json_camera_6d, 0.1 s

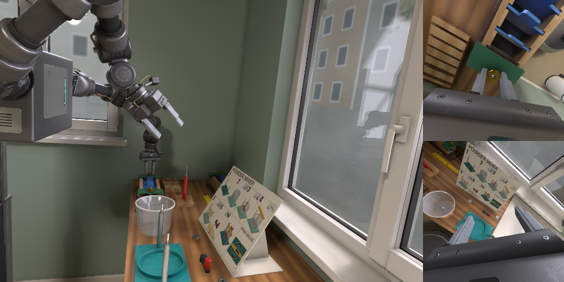R -137 -39 874, 58 71 40, 78 -34 -52, 90. L -357 178 1592, -9 98 16, -84 1 -54, 29. Base. Camera 580, 10 -98 -16
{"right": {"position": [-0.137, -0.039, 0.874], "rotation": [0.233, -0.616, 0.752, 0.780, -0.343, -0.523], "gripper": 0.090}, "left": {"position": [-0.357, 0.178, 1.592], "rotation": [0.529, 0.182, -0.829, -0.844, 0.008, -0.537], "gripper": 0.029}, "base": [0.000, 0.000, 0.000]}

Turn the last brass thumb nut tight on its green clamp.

{"right": {"position": [-0.138, -0.039, 0.874], "rotation": [0.233, -0.617, 0.752, 0.780, -0.343, -0.523], "gripper": 0.090}, "left": {"position": [-0.358, 0.178, 1.592], "rotation": [0.529, 0.182, -0.829, -0.844, 0.008, -0.537], "gripper": 0.044}, "base": [0.000, 0.000, 0.000]}
